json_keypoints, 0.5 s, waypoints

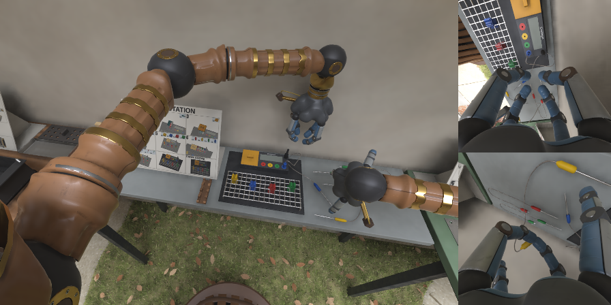R 562 -345 142, 54 -33 -77, 52 85 0, 0, tips 0 -8 162, 118 0 177, 0 7 162, -127 0 172. L 693 -162 217, -1 0 -100, 84 54 -1, 29, tips 0 25 179, 24 0 179, 0 -24 179, -25 0 179. Base. Camera 113 11 770, 63 11 -77, 17 -99 0
{"right": {"points": [496.5, -305.6, 234.2, 556.3, -353.9, 141.6, 566.8, -336.9, 141.7], "thumb": [0.0, -7.6, 162.0], "index": [118.3, 0.0, 177.0], "middle": [0.1, 7.1, 162.0], "ring": [-127.0, -0.4, 172.4]}, "left": {"points": [694.1, -162.0, 337.3, 713.9, -148.9, 217.1, 672.4, -175.8, 217.5], "thumb": [0.0, 24.5, 178.6], "index": [24.4, -0.2, 179.0], "middle": [-0.2, -24.5, 179.1], "ring": [-24.6, 0.1, 179.0]}, "base": [0.0, 0.0, 0.000]}

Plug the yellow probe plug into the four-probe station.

{"right": {"points": [473.2, -290.5, 218.3, 577.6, -332.9, 175.9, 583.5, -313.8, 176.0], "thumb": [0.0, -5.1, 159.9], "index": [118.2, 0.0, 177.1], "middle": [0.1, 3.1, 158.9]}, "left": {"points": [693.8, -258.7, 352.9, 714.7, -245.5, 232.9, 673.2, -272.4, 232.9], "thumb": [0.0, 24.6, 178.6], "index": [24.7, -0.2, 179.1], "middle": [-0.2, -24.4, 179.2], "ring": [-25.3, 0.1, 179.0]}, "base": [-0.1, 0.1, 0.000]}
